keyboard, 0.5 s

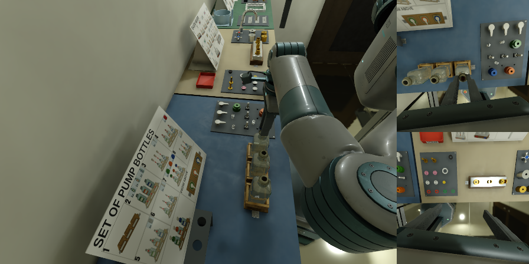R 412 386 1045, 0 100 0, 36 0 93, 128. L 194 498 418, 0 100 0, 14 0 99, 24. Base. Camera 662, -5 77 64, 100 7 0

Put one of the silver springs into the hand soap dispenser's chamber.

L> a4 r14 w8
